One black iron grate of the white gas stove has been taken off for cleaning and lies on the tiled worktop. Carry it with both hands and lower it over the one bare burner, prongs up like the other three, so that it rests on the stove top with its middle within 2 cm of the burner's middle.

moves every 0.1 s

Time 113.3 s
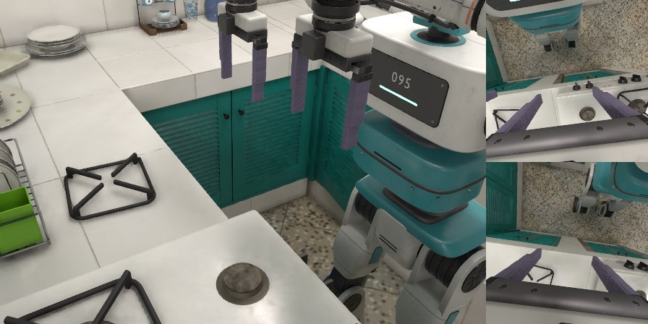C535 R501612490500600500549500413128e523549562 L535598423500600500549500413128e592544376

hold
R499500500500501500500
R494498502498504501500
R487495505496509502500
R478493509494516502500
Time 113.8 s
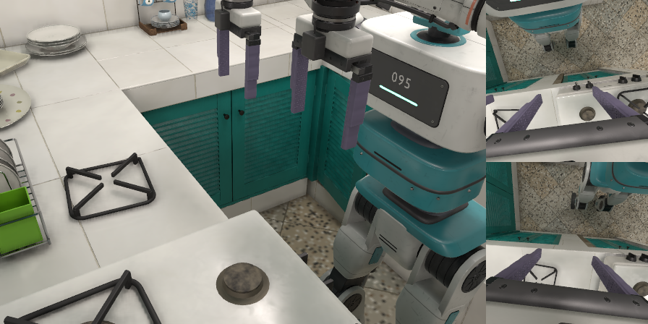C535 R497610492498600496540497408128e524550565 L535598423500600500549500413128e592544376

R470491513491522502500e508509519
R463490519488527502500e511513524
R457490526487532502500e511519527
R453493531485536501500e510525528
R451497536483538499500e509531528
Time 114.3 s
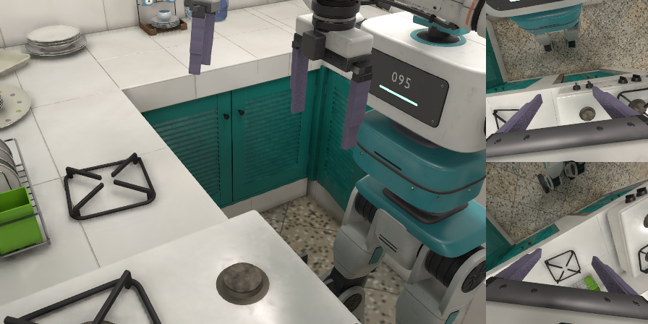C535 R475606506486596475482473405128e529559578 L535598423500600500549500413128e592544376

R450504541481540496500e508535526
R451513543481541493500e505541523
R453522540481541491500e501545518
R456532534481539488500e496547511
R459541526482537486500e493548505
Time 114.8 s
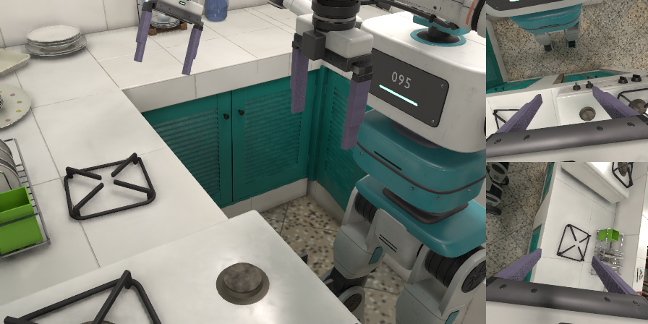C535 R450617528475585455420455460128e531583589 L535598423500600500549500413128e592544376

R462548515483534485500e488545498
R466550503485530484500e484544492
R471551492488527483500e480539485
R474547480490523484500e480531481
R478543474493519486500e480528478
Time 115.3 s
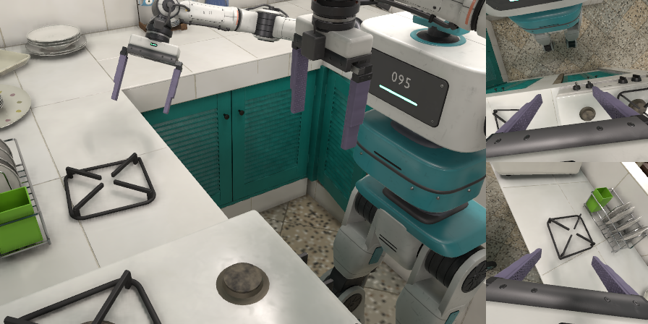C535 R433644525475580446403480516128e522606583 L535598423500600500549500413128e592544376

R481537471495516488500e482521478
R484531471497513490500e483515478
R488524473498510492500e484511479
R491517475499508494500e487507482
R493512480499506495500e490503486
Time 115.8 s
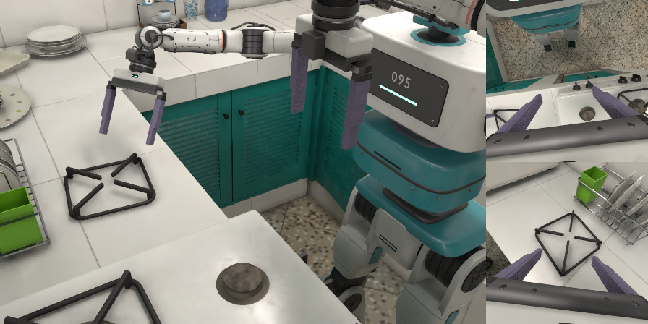C535 R426658510478582447407498537128e512614571 L535598423500600500549500413128e592543376

R495508487500504497500e493502490
R497504493500502499500
hold
hold
R500504499500500500460 L496505501501499502460
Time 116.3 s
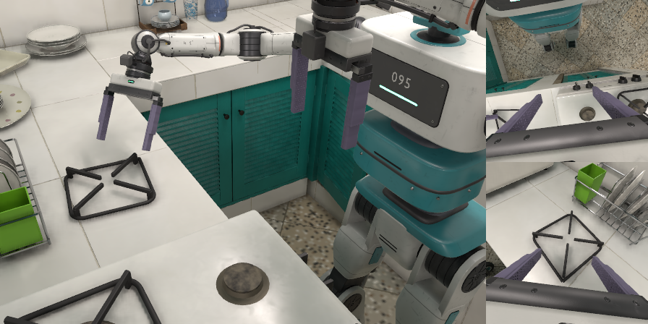C535 R424660508478582447408500539128e510615568 L535598423499600500550501413128e592544376

R499510498500500500460 L492510503502497505460
R498516497500500500460 L485517505503493508460
R498520498 L479523507504491511500
R499522499500500500460 L476526509505490512460
R500522499500500500460 L476525509507489513460
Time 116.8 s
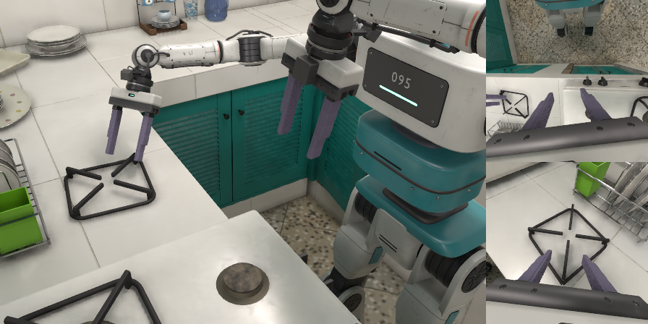C535 R424670507478582447408500539068e509618567 L525610427481598506561517422057e592547372

R500519499500500501460 L478521509507490511469e503504494
R500517500500500500479 L481517507506491509500
R499512501 L487512505504493507500
R499507500 L493507503502496504500
R500503500 L497502502
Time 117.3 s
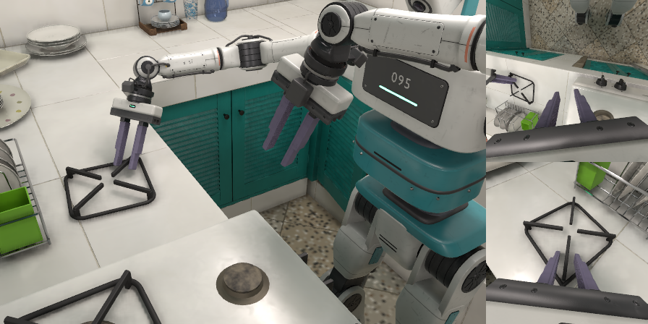C535 R423677506478582447408501539036e510621566 L517617430467594511567531433037e593548370

L499501501
R500500500 L499500500501500500500
hold
hold
hold
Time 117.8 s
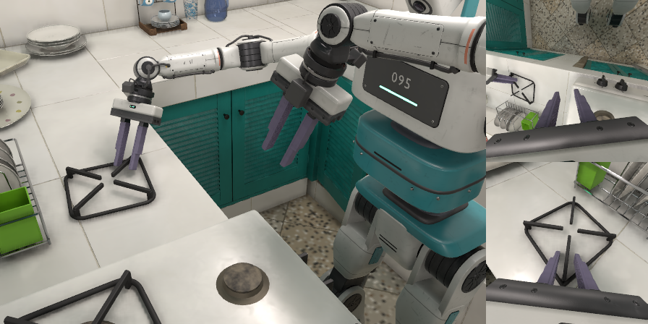C535 R423677506478582447408500539036e510621566 L517617430467594512567532433037e593549370

R501499502500500500464 L498503502501498502500
R501498502 L494507503502495503500
L488511505504492505500
L483516508507489507500
L482517510509487508500
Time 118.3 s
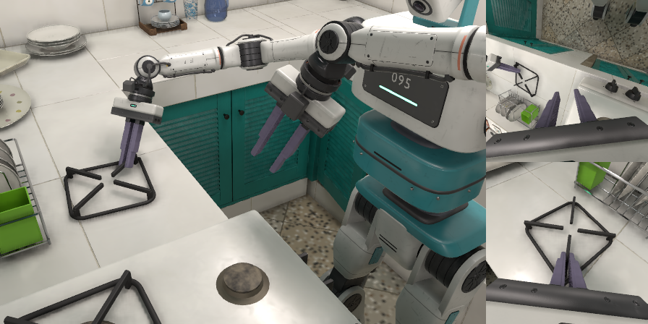C535 R424677507478582447408500539008e510621566 L511623433457589514573543446037e591549370

L482516510510486508500
L481516510510486507500
R500500500 L482515511511486506500
R503499500501501499500 L482514511512486505500
R506497499501501498500 L482514511512486504500e487501511
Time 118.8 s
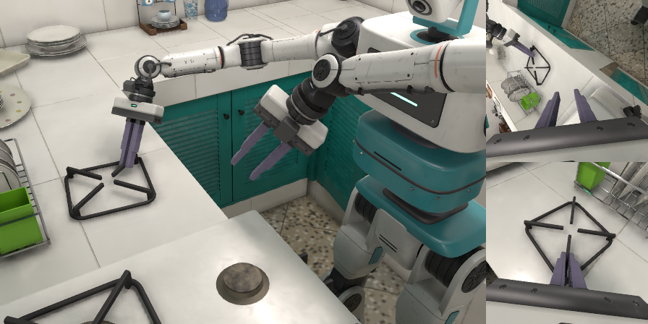C535 R424676507478582448408501540008e510621567 L501632440444581519577559478037e586550374

R513498497501500498500 L482513510512486504500
R520499494 L482512510512487503500
R524498492 L483512510513487502500
R524497491499500500500 L483513511513486501500
R523497490 L483512511513486500500
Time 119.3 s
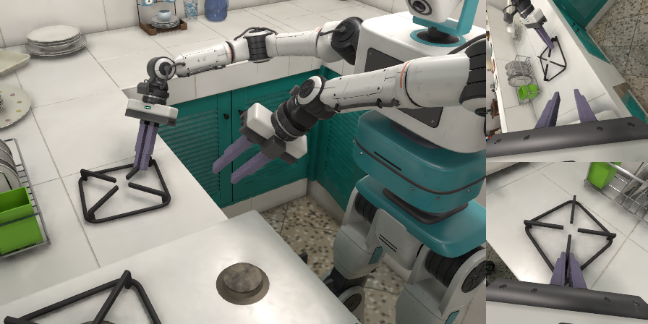C535 R435676503478584450409501541008e515618574 L491639446436574522577562513037e578555378

R523497489 L484512511513487499500
R523497488499500499500 L484512510513487499500
R522498487 L484512509513487498500
R521499486498500500500 L484512509513487497500
R521499486 L484512510513487496500e487517507
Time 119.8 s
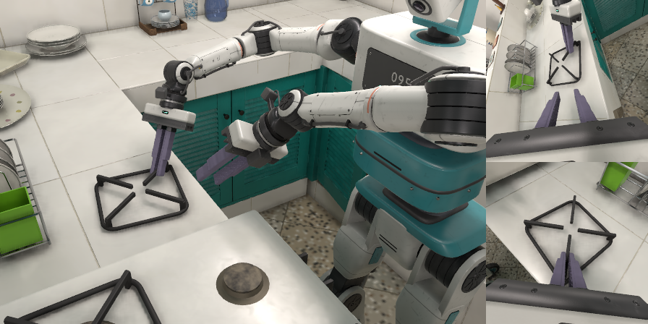C535 R447676496477583450409501542008e519614579 L482646452435572523573551546037e569567380

R521498485499500500500 L485511510513488495500
R520498485 L486511509512488495500
R517500485497500500500 L486512508511487494500
R514501487496499501500 L486512508511487493500
R510500491 L487511508511488493500
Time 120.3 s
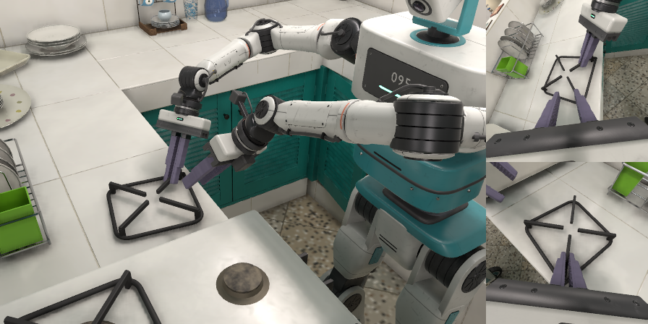C535 R456677488477582448409501542008e520614580 L474652457438575524563529572037e562576386

R506500495498500501500 L488511507511488492500
R504499497 L488511507510487492500
R502499499 L489510507509487492500
L491509506508489492500
L492507504507491493500
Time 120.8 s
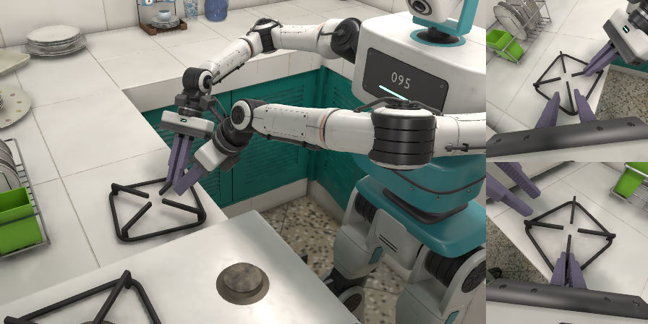C535 R458677487476582448410500543008e521613581 L468658461446580525548505588037e557585393

L495505502505493495500
L497503502503496497500
L499501501501498498500
hold
hold
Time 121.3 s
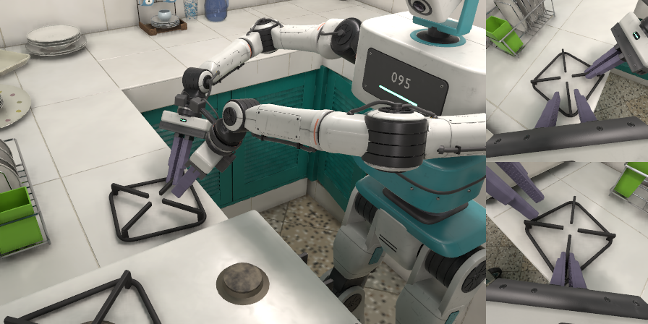C535 R458677487476582448409500543008e521613581 L467659461449582525542499591037e556587395

L500506500
L500514501
L500522502
L501528501
L501527500
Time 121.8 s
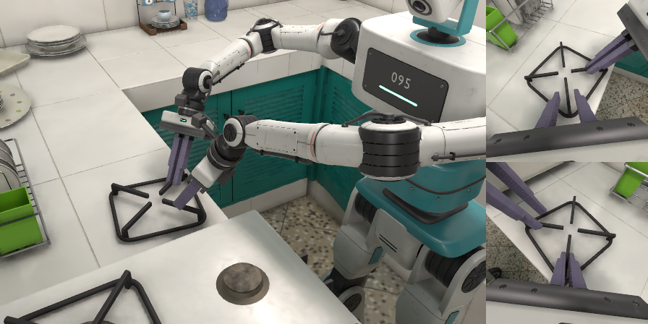C535 R458677487476582448409500543008e521613581 L467670462449582525543500591037e555592396

L500523500
L500516500
L500510500500500501464
L500505500
L501502500
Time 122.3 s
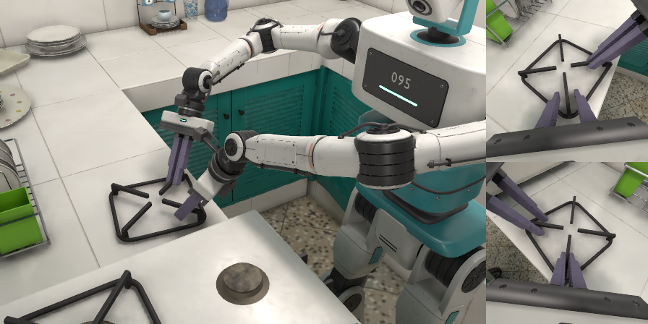C535 R458677487476582448409500543008e521613581 L467677462448582525543500590035e555597397

hold
L500500500
hold
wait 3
R500492499e501499501 L500492500e500492501
R500482499e499495500 L500483500
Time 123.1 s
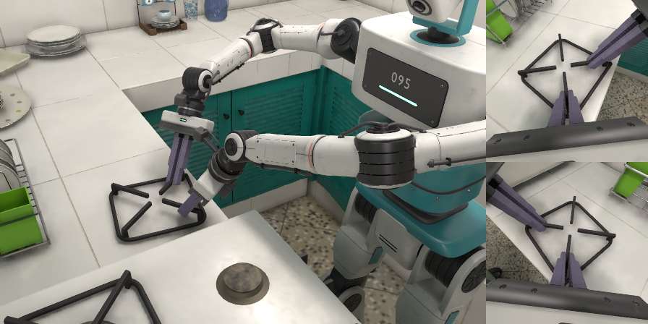C535 R458676487476582448410501543008e521613581 L467676462448582524542500591008e555596397

R500467499e498491500 L500468500500500500500
R501456499e498490500 L501457499
R503450496e496490498 L503450496
R505448492e493494494 L505449492
R508450486e489498489 L508451486
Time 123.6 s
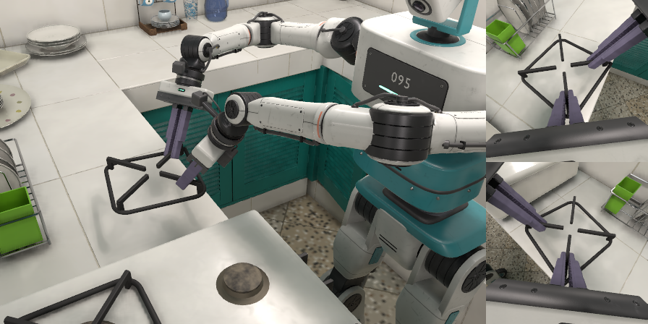C535 R459653486476582448409501542008e519609580 L468653460448582524542500591008e557582393

R512454479499499500500e484501483 L512454480500499501500
R516460472499498500500 L517460473500498501500
R519466466498497500500 L521466467500497500500
R522475461498497500500 L524475462500497500500
R524483458499497500500 L526483459500497500500
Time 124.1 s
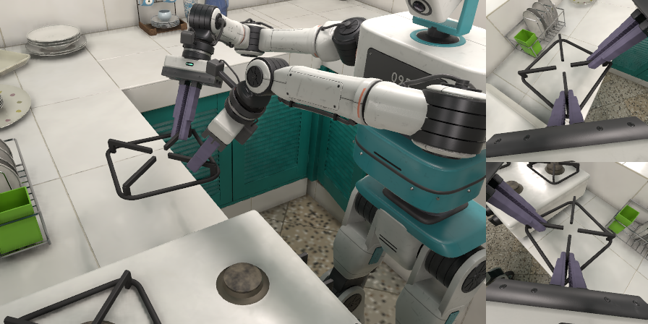C535 R468632469478582447408501539008e507612566 L478633444447582522539500592008e569570378

R525490456499497501500 L528491457500497500500
R526495455498496501500 L528495456500497500500
R526498455499496500500 L529498457500496500500e536498469
R526499455499496500500 L529500456500496500500e538499471
R526499455499497500500 L528500456500497501500e540502473
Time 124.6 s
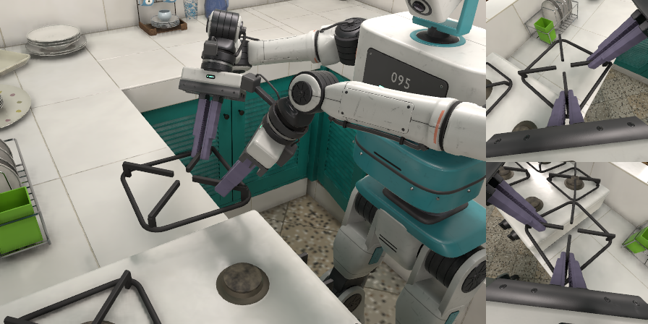C535 R481630444481582446406500533008e497614544 L493630419446582519533500594008e588569359

R527499455499497500500 L528500456500497501500
R527499455499497500500 L529500456500497500500
R526499454498497500500 L528499456499497500500
R526499455498497500500 L528499457499497500500
R526499455499497500500 L528500457500497500500
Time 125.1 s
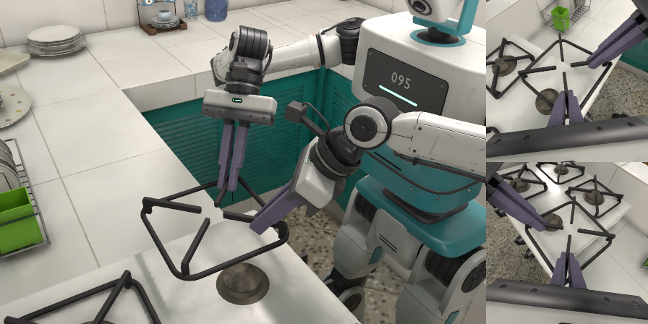C535 R495630418484582445404500528008e494614518 L508630394445582516528500596008e611574347

R526501456499498500500 L527502458e542511490
R525505460 L525506460
R518512470 L518513471
R511519482 L511520482
R505518492 L505519492
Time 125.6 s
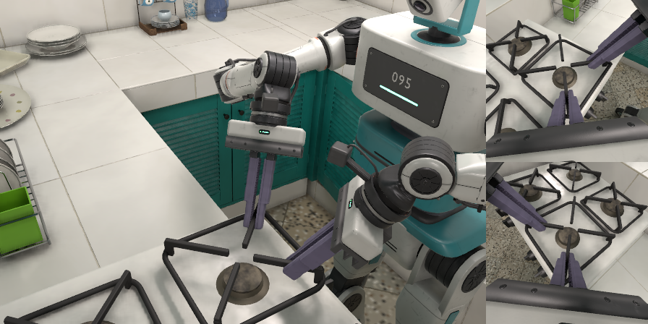C535 R506636399485582445404500527008e498614501 L519635376445582516527500596008e628581342

R502511498 L501513498
R501504500
L500502501
hold
hold
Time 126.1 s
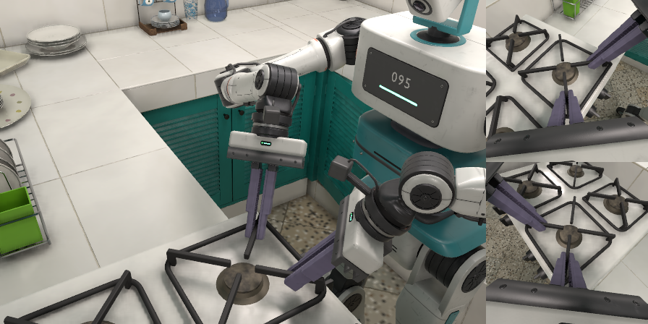C535 R506639399485582445404500527008e498616501 L520639375445582516527500596008e629583342

R500502500499500501500 L500504501500500501500
R500506500499499502500 L500508501500499502500
R500507500 L500509501500499502500
R500505500499500501500 L500507501500500502500
R501503500 L500505501
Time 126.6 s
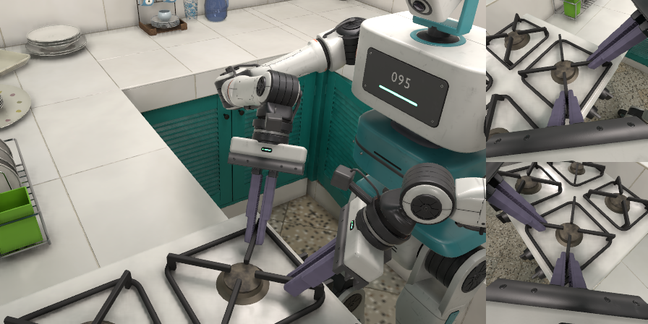C535 R506642399484582445403498526008e498618502 L520643375443581516526500597008e630584342

R501501500 L500503500
hold
hold
R500503500501500500528 L500503500500500500528
L500504500
hold
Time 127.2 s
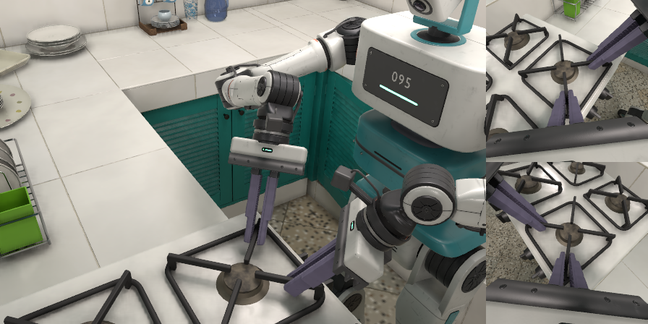C535 R506643399484582445403498526022e498617502 L520643375443581516526500597008e630585342

R500503499
hold
L499500500
R500495501 L500494500
R500488501500500500540 L500488500500500500540
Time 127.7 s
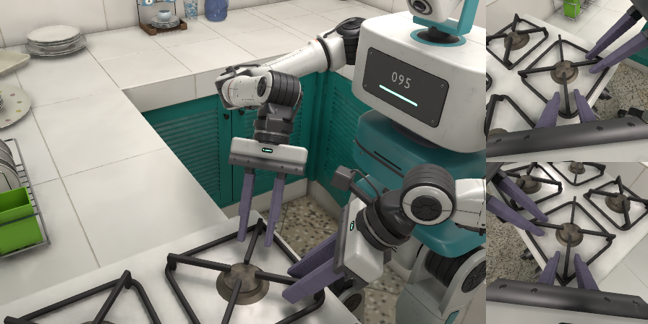C535 R506642399483582446404498526036e498617502 L520642375443581516526500596046e630585342

R500478502500500500540 L501478499500500500540
R500469503500500500540 L503469499500500500520e504489502
R501461506500500500540 L507461498e507487503
R503458509500500500526 L510458498e509488503
R504462513 L513462497
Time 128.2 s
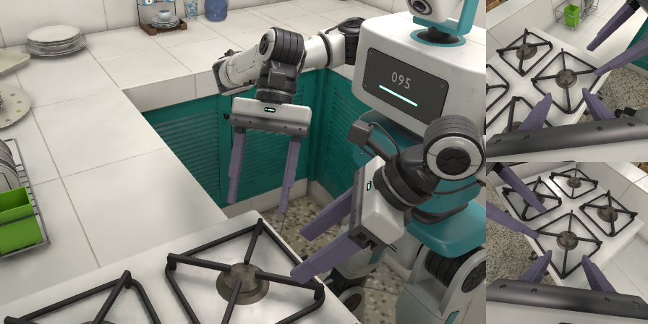C535 R507622402483582445404498526076e497608499 L523623374443580516526500597077e633579343

R504469515 L515469496
R503480513 L513480497
R502489509 L508489498
R500496505 L504496499
hold
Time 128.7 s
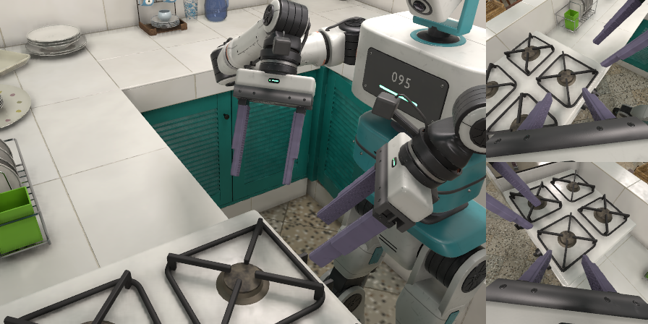C535 R508614407484582445404498526076e496602501 L528615373443581516526500597077e637578343

hold
hold
hold
hold
hold
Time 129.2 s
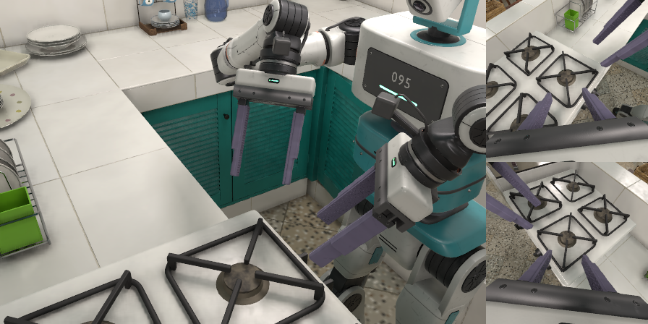C535 R508614407484582445404498526076e496602501 L528615373443581516526500597077e637578343

hold
hold
hold
hold
hold
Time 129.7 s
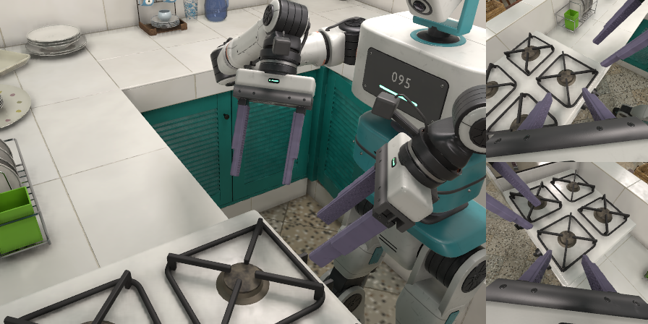C535 R508614407484582445404498526076e496602501 L528615373443581516526500597077e637578343

done
